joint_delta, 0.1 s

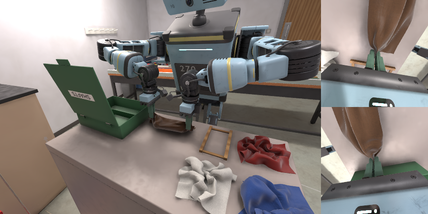R joints 120 34 -109 118 86 -74 -7, 415 -126 69, 0 0 -100, 100 0 0, 3. L joints 114 24 -104 111 83 -77 -2, 415 63 55, 0 0 -100, -100 1 0, 5. Torso joints 417. Base. Camera 946 226 420, -78 -44 -44, -47 88 -5

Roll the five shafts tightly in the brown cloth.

R503503502504503497501497 L499500500500500500500495
